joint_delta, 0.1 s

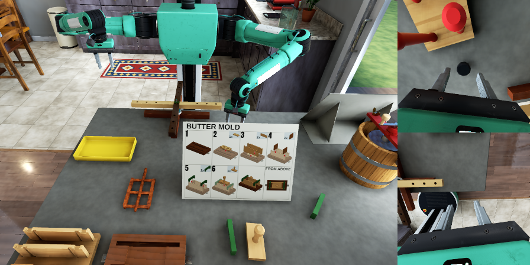R joints 106 80 -84 127 -75 105 41, 404 -384 284, 0 0 -100, 15 -99 0, 46. L joints 98 48 -116 107 90 -69 33, 555 249 60, 0 0 -100, -43 -90 0, 60. Torso joints 588. Base. Camera 1465 60 787, -76 1 -65, -1 100 2

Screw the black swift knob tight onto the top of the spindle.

R501500500500501501500500 L499500499501496502503500 B500500500
